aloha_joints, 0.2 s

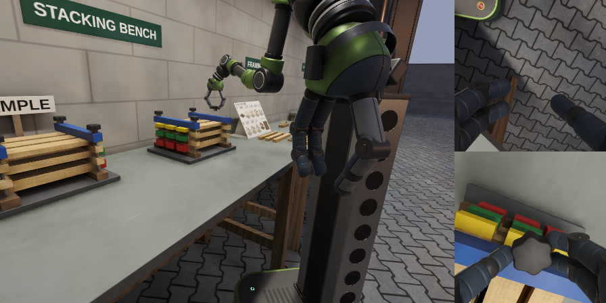R joints 70 5 105 29 -83 132, 281 -630 224, -1 -1 -100, -94 34 1, 30, tips 0 -24 145, 12 23 146, -12 24 147. L joints 40 -11 128 -32 -91 -133, 296 476 259, 0 0 -100, -9 100 0, 37, tips 0 28 145, 12 -26 146, -12 -27 147. Torso joints 816. Base. Camera 460 709 354, -18 -94 -28, -98 18 4
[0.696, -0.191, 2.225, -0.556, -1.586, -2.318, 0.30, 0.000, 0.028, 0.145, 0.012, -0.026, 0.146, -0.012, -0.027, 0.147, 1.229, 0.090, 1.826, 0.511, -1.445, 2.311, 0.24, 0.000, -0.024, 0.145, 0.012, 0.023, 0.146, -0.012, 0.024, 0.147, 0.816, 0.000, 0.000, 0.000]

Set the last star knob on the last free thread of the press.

[0.697, -0.191, 2.225, -0.556, -1.586, -2.319, 0.30, 0.000, 0.028, 0.145, 0.012, -0.026, 0.146, -0.012, -0.026, 0.146, 1.256, -0.013, 2.012, 0.637, -1.698, 2.095, 0.12, 0.000, -0.003, 0.137, 0.012, 0.007, 0.141, -0.012, 0.005, 0.141, 0.816, 0.000, 0.000, 0.000]
